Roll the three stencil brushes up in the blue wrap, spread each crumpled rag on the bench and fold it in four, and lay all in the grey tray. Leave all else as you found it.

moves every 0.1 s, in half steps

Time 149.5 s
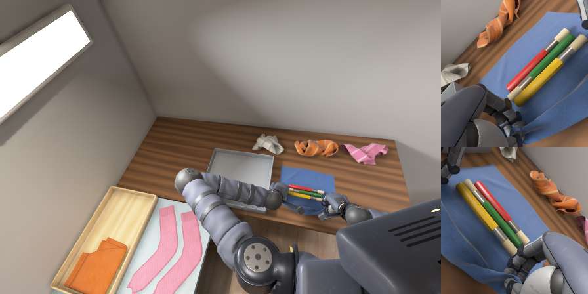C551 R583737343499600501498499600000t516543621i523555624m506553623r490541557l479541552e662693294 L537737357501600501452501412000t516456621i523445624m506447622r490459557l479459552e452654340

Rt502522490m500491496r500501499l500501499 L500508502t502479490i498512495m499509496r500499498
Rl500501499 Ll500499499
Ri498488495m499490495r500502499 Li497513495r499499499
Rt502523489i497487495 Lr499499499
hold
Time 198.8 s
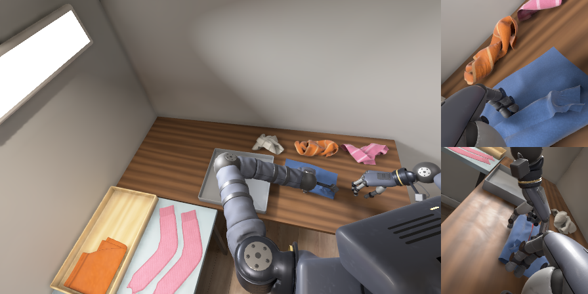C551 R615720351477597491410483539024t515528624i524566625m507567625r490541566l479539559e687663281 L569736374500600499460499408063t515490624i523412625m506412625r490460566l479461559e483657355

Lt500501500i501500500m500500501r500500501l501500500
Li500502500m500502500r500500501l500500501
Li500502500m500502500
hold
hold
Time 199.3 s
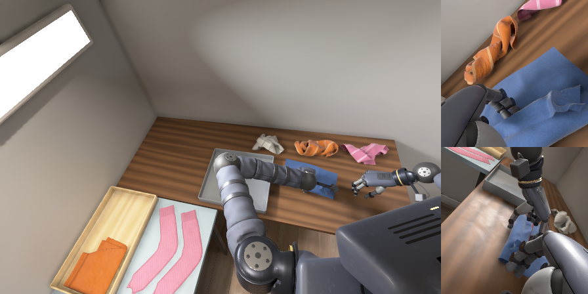C551 R615720351477597491410483539024t515528624i524566625m507567625r490541566l479539559e687663281 L569736374500600499460499408060t515491624i524415625m506415625r490460566l479461560e483657355

L500498500498500500500t500498500i500502500m500502500
L500498502496500502500t500496500l500500499
L502498504494500504500t500497500i500503500m500503500l501500500
L502498502494500504500t500496500
L502498502494500502500t500489499i500506500m500506499r500500498l500500498
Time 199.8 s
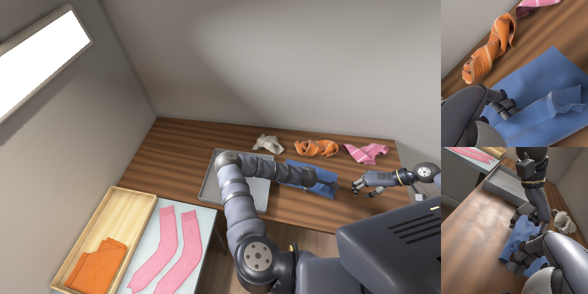C551 R615720351477597491410483539024t515528624i524566625m507567625r490541566l479539559e687663281 L569736374498600495460495409053t515487624i523419625m506418625r490460566l479461560e484656355

L502498502494500502500t499500500i500501500m500502500r500500501l500501500
L502498502494500502500t500495500i500503500m500503500r500500499l500500499
L502498502494500504500t501490499i500506499m500506499r500500498l500499498
L502498502494500504500t501483497i499510499m500509498r500500497l501500497
L502498504494500502500r500500497l501499497e506490502
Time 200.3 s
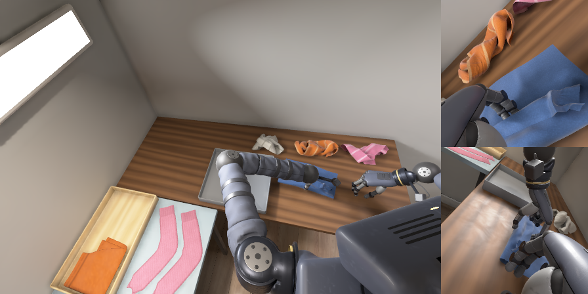C551 R615720351477597491410483539024t515528624i524566625m507567625r490541566l479539559e687663281 L569735375495599489460488409044t515482624i523423625m506423625r490460563l479461557e486655356

L500500504494500502500t501482497i499510499m500509498r500500497e506490502
L500502502494500504500t501485498i500508499m500508499r500500497l500500498
L500504502494500504500t501492499i500505500m500505500r500500497l500500498
L500504502494500504500t501495500i500504500m500504500r500499498
hold
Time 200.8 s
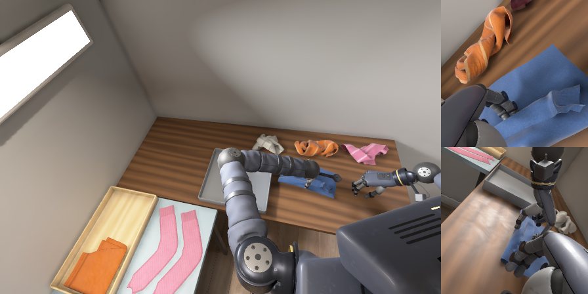C551 R615720351477597491410483539024t515528624i524566625m507567625r490541566l479539559e687663281 L570735376493598484460482410040t515480624i524425626m507425625r490460559l479460554e488652356

Lt500494499i500505499m500504499r500499501l500500501
Lt500493499m500504499
hold
hold
L496504494504500498500
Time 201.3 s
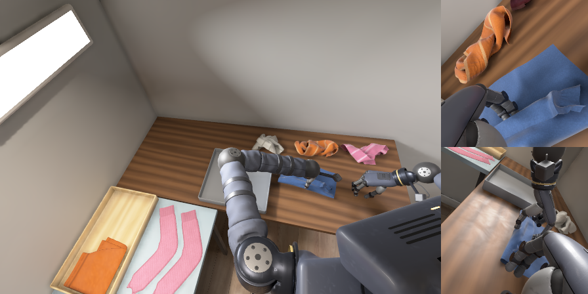C551 R615720351477597491410483539024t515528624i524566625m507567625r490541566l479539559e687663281 L570735376493598484460483410039t515480624i524426625m507426625r490459560l478460555e488652356

L494506492508500496500t500495499i499502500m500502500r500500502l500500501
L494506490510500496500t500501500i500499500m500499500r499500503l500500502
L494508490508500496500t500504500i500496500m500496500r499500504
L494510492508500496500t500507500i500493500m500494500r500500502l500500502
L496508496510500494500i500495500r500500502l500500502
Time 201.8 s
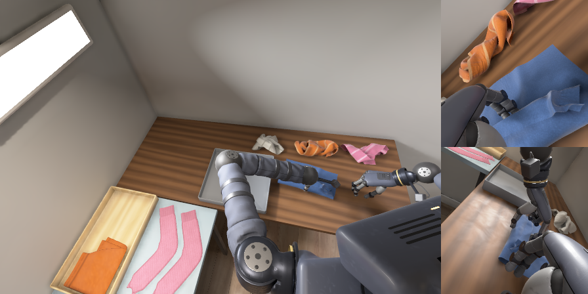C551 R615720351477597491410483539024t515528624i524566625m507567625r490541566l479539559e687663281 L569735374496600491460490409048t515485624i524422625m507422625r490459564l478460557e485654356

L498504496510500494500t500505500i500496500m500496500r500500502
L500502496510500496500t500502500i500499500m500498500
L500502498510500496500r500501501l501500501
L500502498508500496500t500499500
L498502500506500496500l501501501
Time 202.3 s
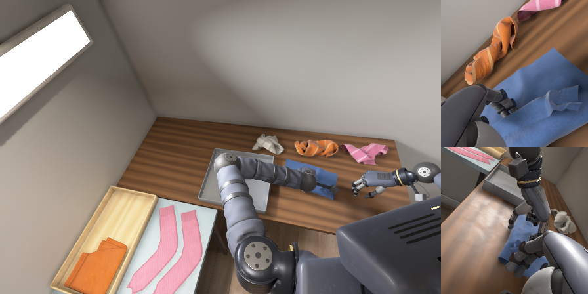C551 R615720351477597491410483539024t515528624i524566625m507567625r490541566l479539559e687663281 L569736374500600501460501408055t515488624i524419625m507418625r490460566l479460559e483657355

hold
L500500500500500500500
hold
L500500500
hold
hold
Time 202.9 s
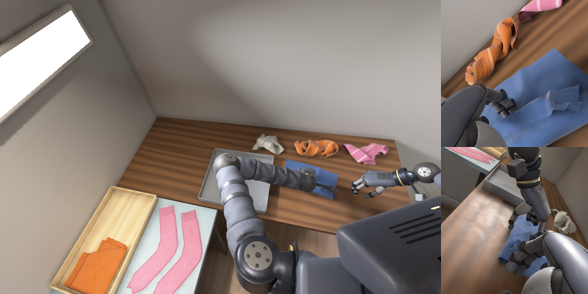C551 R615720351477597491410483539024t515528624i524566625m507567625r490541566l479539559e687663281 L569736374501600501460502409054t515488624i524419625m507418625r490460566l479461559e483658355

hold
L498502500
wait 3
Lt500497500i500501500m500501500
Lt501493500i500504500m499503500r500499498l500500499
L500500502t501486498i499507499m499506499r500500497l500500497
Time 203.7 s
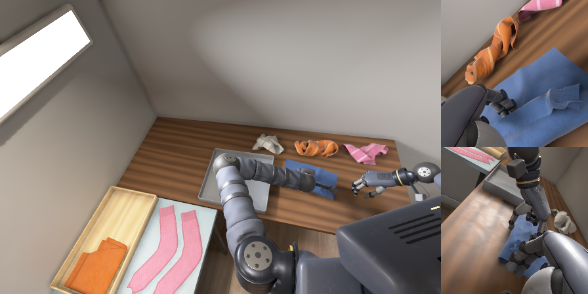C551 R615720351477597491410483539024t515528624i524566625m507567625r490541566l479539559e687663281 L569737374501600501460501409049t515484624i524421625m506420625r490460565l479461559e483658355

Lt501486498i499507499m500507499r500500497e504492502
L502500504t501484497i499509499m500508498r500500497l501499497
Lt500488498i500507499m500506499r500500497l501499498
Lt501483497i500510499m500509498r500500497l501499498
L502500502t501485498i500509500m500508499r500500497l500500498
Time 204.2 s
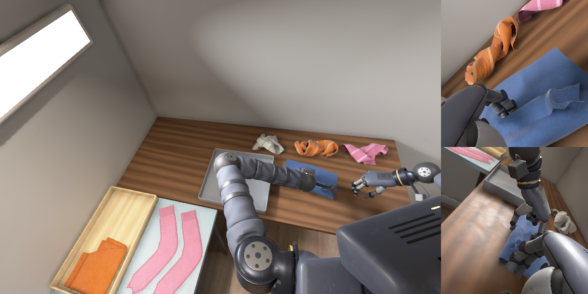C551 R615720351477597491410483539024t515528624i524566625m507567625r490541566l479539559e687663281 L569737374501600501460501409046t515483624i524422625m506422625r490460561l479460555e484657355

Lt501482497i499510499m500509499l500500498
L500500502t501484497i499509499m500508499r500499497l500500498
L500500504t501479496i499511498m500510498l500499498
Lt501482497i499509499m500509498r500499498l500499498
L502500502t501480497i499510499r500499498
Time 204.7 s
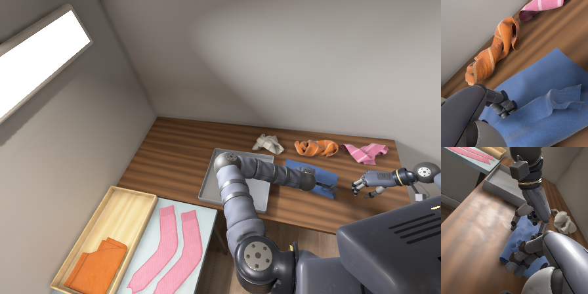C551 R615720351477597491410483539024t515528624i524566625m507567625r490541566l479539559e687663281 L569737375501600501460501408045t515483624i524423625m507423625r490459557l478459552e484657355

L502500502t501478496i499511499m499510498l500499499
Li499511498r499499499
Lt502477495i499511498m499511497r499498500
hold
Li499511498r500499500
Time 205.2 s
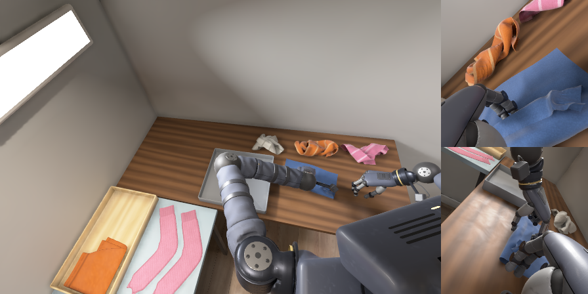C551 R615720351477597491410483539024t515528624i524566625m507567625r490541566l479539559e687663281 L569737375501600501460501409044t515483624i524424625m506424625r490457556l478458551e484657355

hold
hold
hold
L502498500
hold
hold
L500500500
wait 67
R500498500
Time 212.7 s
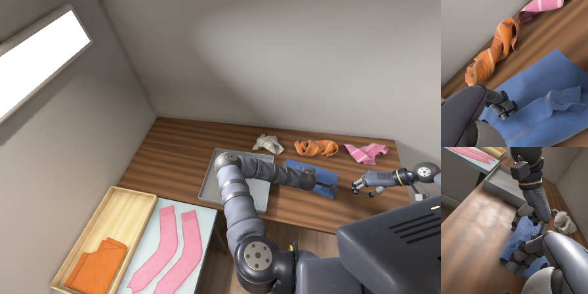C551 R615720351477597491410483539024t515528624i524566625m507567625r490541566l479539559e687663281 L569737375501600501460501409044t515483624i524424625m506424625r490457556l478458551e484657355

R506496500 L500498496
R512492500 L500498492
R518490499 L500496488
R522488499 L501496484
R524490501 L501498480500498500500
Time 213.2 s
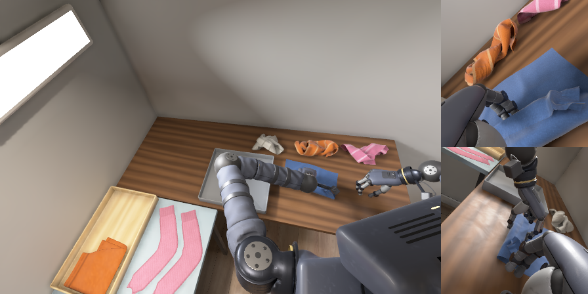C551 R619718351477597491410483539024t515528624i524566625m507567625r490541566l479539559e688662279 L570736373501600501460502408044t515483624i524424625m506424625r490457556l478458551e484657355

R524492501498500498500 L503498478500496500500
R522492503 L505498478500492500500
R520492503498500496500 L507500476500490500500
R520494503496500496500 L509500474500490500500
R522494505496500496500 L511500472500490500500
